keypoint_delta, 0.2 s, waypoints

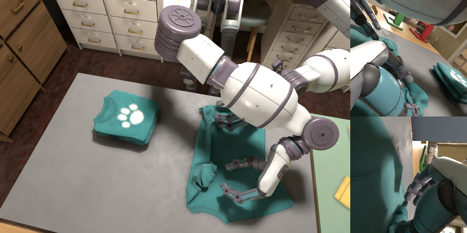R 163 643 162, -80 58 17, -22 -2 -98, 42, tips 22 26 153, 30 89 155, 6 89 154. L 160 652 399, -89 41 19, 24 8 97, 42, tips 21 -26 153, 30 -89 155, 6 -89 154. Base. Camera 694, 0 87 50, 100 0 0

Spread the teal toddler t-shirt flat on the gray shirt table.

R506484498510513502508514493t500499500i500500500m500500500 L510485498507513499507514499t500500500i500500500m500500500 B500500500
